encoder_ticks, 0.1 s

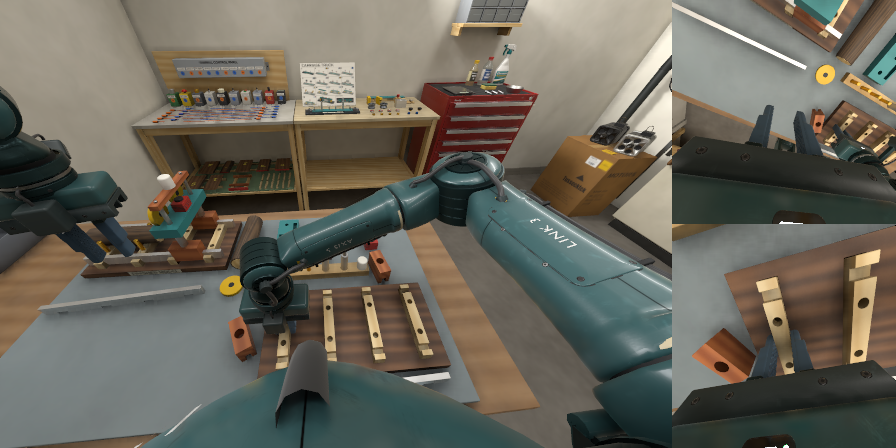R joints 88 0 -106 102 -96 75 -77, 318 76 46, 0 0 -100, -2 -100 0, 20. L joints 96 71 -78 116 100 -105 60, 378 321 242, 0 0 -100, 23 -97 0, 30. Torso joints 437. Base. Camera 112 -8 511, 73 -7 -67, -10 -100 0
3045,2053,845,3206,957,2900,1176,20,3146,2860,1157,3372,3186,851,2730,30,437,0,0,2048

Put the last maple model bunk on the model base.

3045,2051,843,3203,959,2903,1176,30,3146,2860,1157,3372,3187,850,2730,30,437,0,0,2048
